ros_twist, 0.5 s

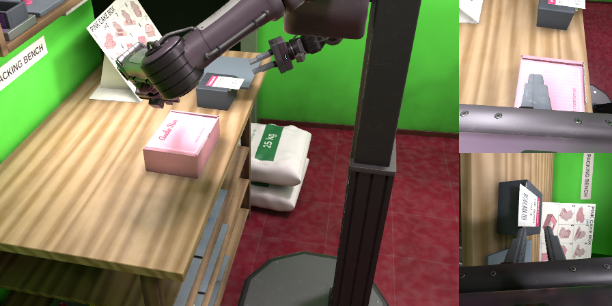R 293 -375 951, 86 38 -34, 31 13 94, 26. L 462 -17 995, 1 -70 -71, -100 -2 0, 0. Base. Camera -35 1183 1710, 21 -79 -57, -97 -25 -2

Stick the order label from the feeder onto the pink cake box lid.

right_twist: {linear: {x: 0.065, y: 0.082, z: -0.079}, angular: {x: 0.17, y: -0.40, z: 0.03}}
right_gripper: {position: 0.026}
left_twist: {linear: {x: 0.000, y: 0.001, z: 0.000}, angular: {x: 0.00, y: 0.00, z: 0.00}}
left_gripper: {position: 0.000}
cmd_vel: {linear: {x: 0.000, y: 0.000}, angular: {z: 0.000}}
